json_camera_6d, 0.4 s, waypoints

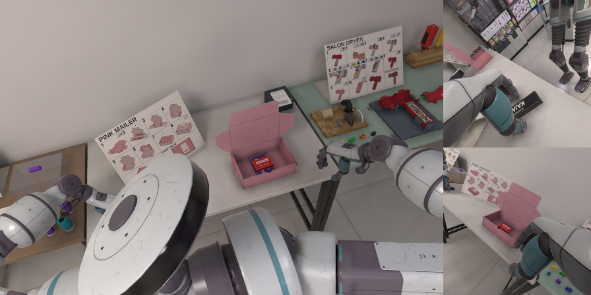R 392 84 1138, -9 65 75, -54 -66 52, 41, tips 21 27 154, 30 89 155, 5 89 154. L -442 285 1326, 11 58 81, -99 7 8, 59, tips 22 -19 153, 30 -98 155, 6 -98 154. Base. Camera 2029, -11 -63 -77
{"right": {"position": [0.392, 0.084, 1.138], "rotation": [-0.838, 0.361, -0.410, -0.539, -0.665, 0.517], "gripper": 0.041, "thumb": [0.021, 0.027, 0.154], "index": [0.030, 0.089, 0.155], "middle": [0.005, 0.089, 0.154]}, "left": {"position": [-0.442, 0.285, 1.326], "rotation": [0.006, 0.811, -0.585, -0.994, 0.067, 0.082], "gripper": 0.059, "thumb": [0.022, -0.019, 0.153], "index": [0.030, -0.098, 0.155], "middle": [0.006, -0.098, 0.154]}, "base": [0.000, 0.000, 0.000]}

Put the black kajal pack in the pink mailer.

{"right": {"position": [0.392, 0.083, 1.138], "rotation": [-0.838, 0.361, -0.410, -0.540, -0.665, 0.517], "gripper": 0.041, "thumb": [0.021, 0.028, 0.154], "index": [0.030, 0.089, 0.154], "middle": [0.006, 0.089, 0.154]}, "left": {"position": [-0.442, 0.288, 1.328], "rotation": [0.005, 0.811, -0.585, -0.995, 0.061, 0.076], "gripper": 0.041, "thumb": [0.022, -0.030, 0.152], "index": [0.030, -0.088, 0.153], "middle": [0.006, -0.092, 0.153]}, "base": [0.000, 0.000, 0.000]}
